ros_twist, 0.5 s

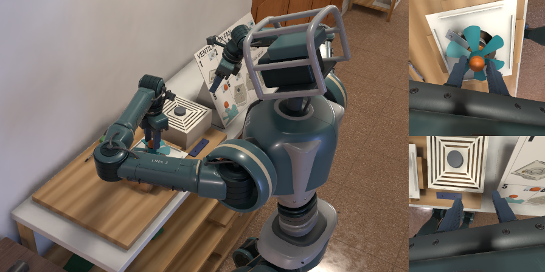R 412 -227 215, 33 13 -93, 36 -93 0, 52. L 439 73 141, -1 0 -100, -96 28 1, 36. Base. Camera -382 1054 1220, 42 -65 -63, -81 -58 6

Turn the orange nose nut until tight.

right_twist: {linear: {x: 0.000, y: 0.000, z: 0.000}, angular: {x: 0.00, y: 0.00, z: 0.00}}
right_gripper: {position: 0.052}
left_twist: {linear: {x: 0.001, y: 0.000, z: 0.001}, angular: {x: 0.00, y: 0.02, z: 2.21}}
left_gripper: {position: 0.036}
cmd_vel: {linear: {x: 0.000, y: 0.000}, angular: {z: 0.000}}
